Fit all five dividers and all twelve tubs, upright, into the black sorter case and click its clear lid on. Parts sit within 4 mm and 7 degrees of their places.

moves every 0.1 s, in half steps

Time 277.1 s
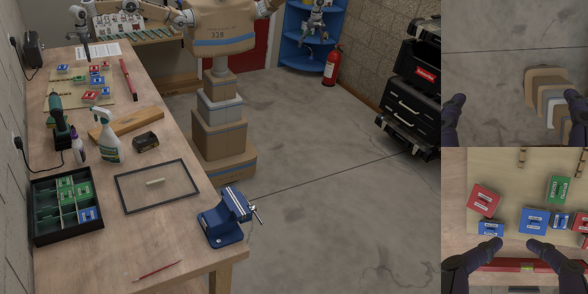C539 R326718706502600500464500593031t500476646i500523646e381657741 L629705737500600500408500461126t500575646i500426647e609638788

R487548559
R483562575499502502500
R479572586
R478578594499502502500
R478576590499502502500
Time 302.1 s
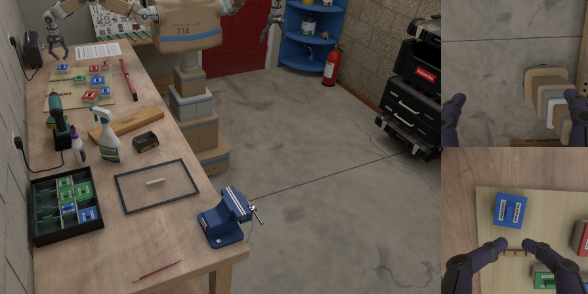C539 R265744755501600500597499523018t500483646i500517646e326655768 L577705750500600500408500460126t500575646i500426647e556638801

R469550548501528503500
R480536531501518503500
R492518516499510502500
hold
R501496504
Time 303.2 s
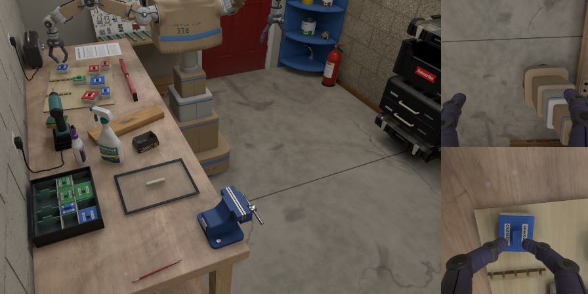C539 R261751761500600500599500512018t500483646i500517646e321663772 L577705750500600500408500460126t500575646i500426647e556638801

hold
R503504503500498500500t500497500i500502500
R506514502
R504522501
R502522501
R502516501
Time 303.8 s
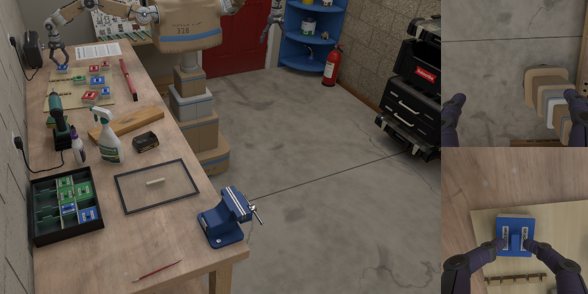C539 R262755761501600500599499513022t500480646i500519646e321665772 L577705750500600500408500460126t500575646i500426647e556638801

R501510503
hold
hold
hold
Rt500505500i500496500
hold
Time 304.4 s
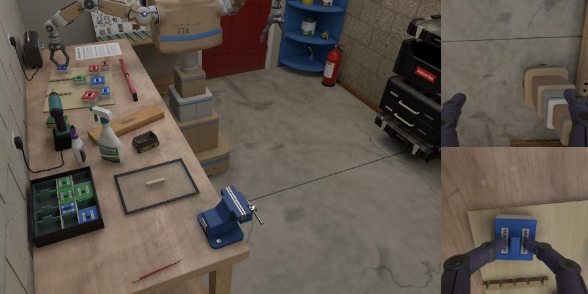C539 R262757761500600500599500513021t500481646i500518646e320666771 L577705750500600500408500460126t500575646i500426647e556638801

Rt500505500i500496500
Rt500505500i500496500
Rt500505500i500496500
Rt500505500i500496500
Rt500504498i500495498
Rt500512494i500482491
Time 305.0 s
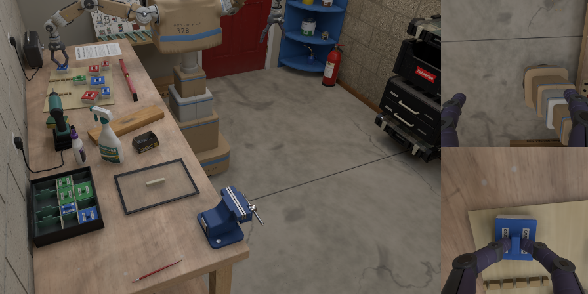C539 R262757761500600500599500513009t500488646i500513647e320666771 L577705750500600500408500460126t500575646i500426647e556638801

Rt500520489i500471483
Rt500522488i500469482
R503488503i500469482
R501472503
R501446503
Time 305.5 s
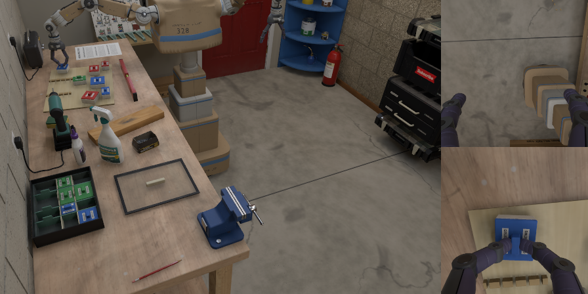C539 R262755760500600500599500513006t500490645i500512645e321664772 L577705750500600500408500460126t500575646i500426647e556638801

R501422503
R507408494500504500500
R514406480500512500500
R521406459500522500500
R530402441500532500500
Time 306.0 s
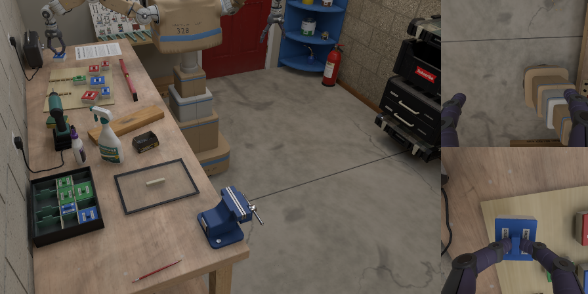C539 R264734756499600500600500504006t500490645i500512645e327652770 L577705750500600500408500460126t500575646i500426647e556638801

R534398430499536497500
R538392425499540497500
R538394425498540499500
R538394425498540499500
R534402430499538497500
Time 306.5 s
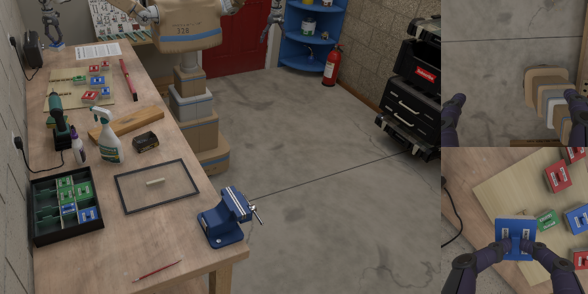C539 R273708737499600500596501471006t500490645i500512645e336642760 L577705750500600500408500460126t500575646i500426647e556638801

R531414439499534497500
R524432453498526499500
R519448466498520499500
R511468483498512499500
hold
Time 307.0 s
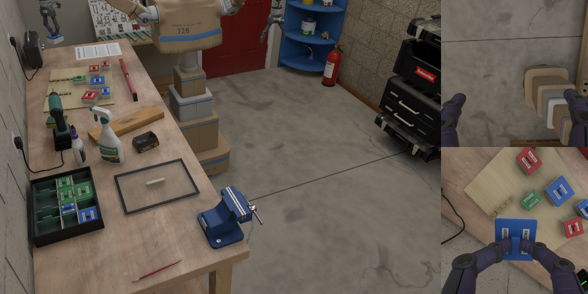C539 R279692725500600500587500451006t500490645i500512645e339643752 L577705750500600500408500460126t500575646i500426647e557638802

R501494503
hold
hold
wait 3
R502496505
hold
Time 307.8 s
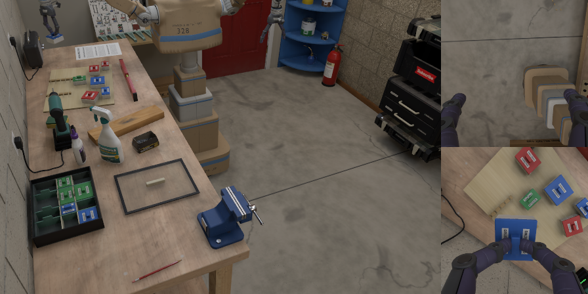C539 R279692725500600500587500451006t500490645i500512645e339644752 L577705750500600500408500460126t500575646i500426647e556638802

R503496503
hold
hold
B501500500
B504500500
B508500500
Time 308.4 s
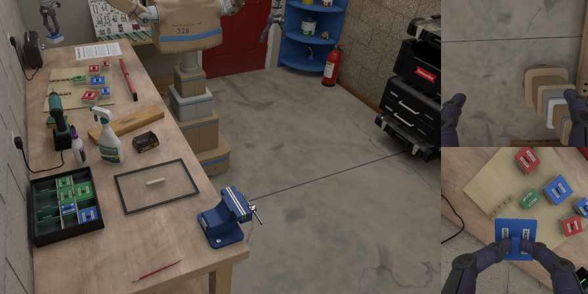C539 R279692724500600500587500451006t500490645i500512645e340643751 L577704750500600500408500460126t500575646i500426647e557638801

B511499500
B515499500
B518499500
B521499500
B524499500
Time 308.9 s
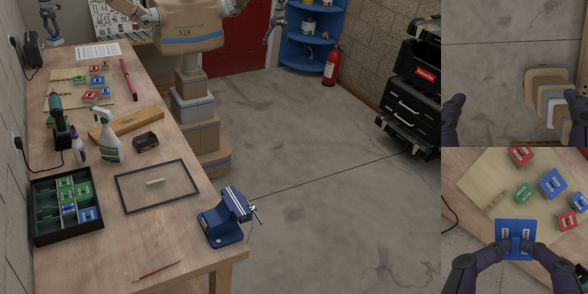C539 R283692715500600500587500451006t500490645i500512645e342643744 L580705741500600500408500460126t500575646i500426647e559638793

B527499500
B530499501
B534498501
B536498500
B539498500
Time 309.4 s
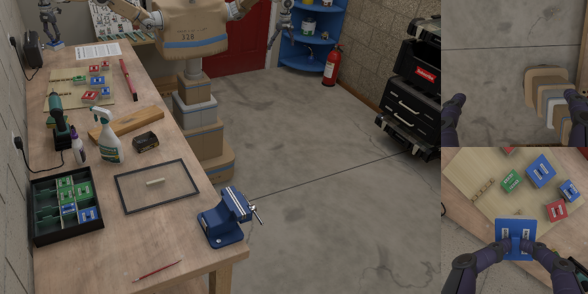C539 R289692699500600500587500451006t500490645i500512645e348643729 L586705726500600500408500460126t500575646i500426647e565638778

B540498500
B542498500
B544498500
B547498501
B550498501
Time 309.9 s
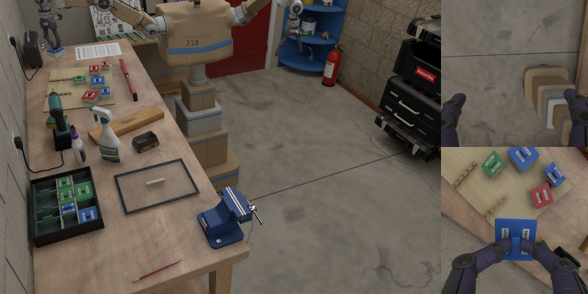C539 R297692679500600500587500451006t500490645i500512645e356643708 L594704705500600500409500460126t500575646i500426647e573638758

B551498500
B551497500
B553497500
B554497501
B554498501
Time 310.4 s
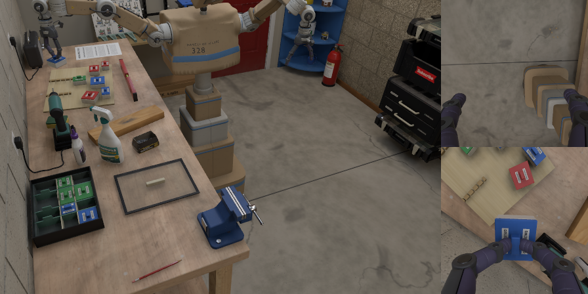C539 R307692653500600500587500451006t500490645i500512645e366643683 L604705680500600500409500459126t500575646i500426647e583638734

B554498500
B555498500
B555497500
B554497501
B554497501
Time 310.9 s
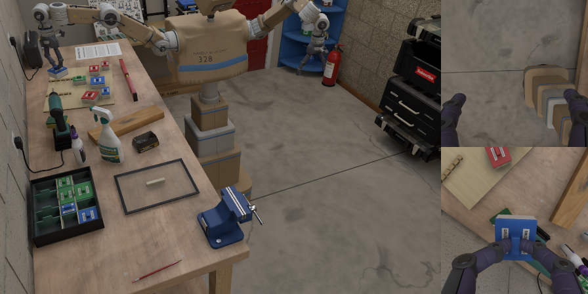C539 R317692627500600500587500451006t500490645i500512645e376643658 L614704654500600500409500459126t500575646i500426647e593638708

B555498500
B552498500
B551498500
B550497501
B550497501
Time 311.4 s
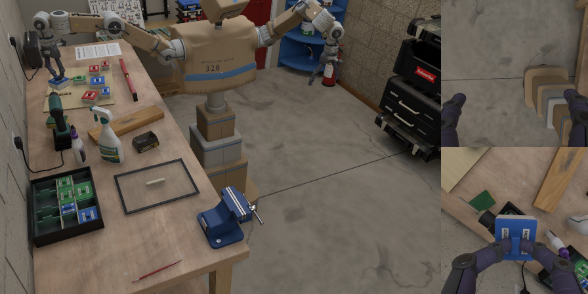C539 R327692602500600500587500451006t500490645i500512645e386643633 L624704630500600500409500459126t500575646i500426647e603638683

B548498500
B545498500
B543498500
B541498500
B539498500
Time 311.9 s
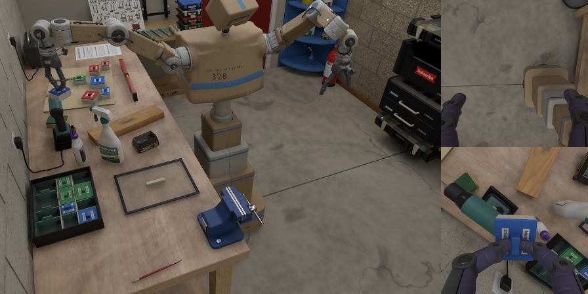C539 R335692581500600500587500451006t500490645i500512645e394643611 L632704609500600500409500459126t500575646i500426647e611638662

B536498501
B534498501
B531499500
R502496505 B527499500
B524499500
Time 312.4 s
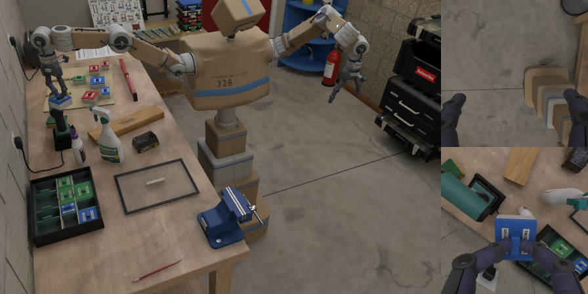C539 R341692566500600500587500452006t500490645i500512645e400643595 L638705594500600500409500459126t500575646i500426647e617638647

B522499500
B519499500
B516499500
B512499500
B508500500
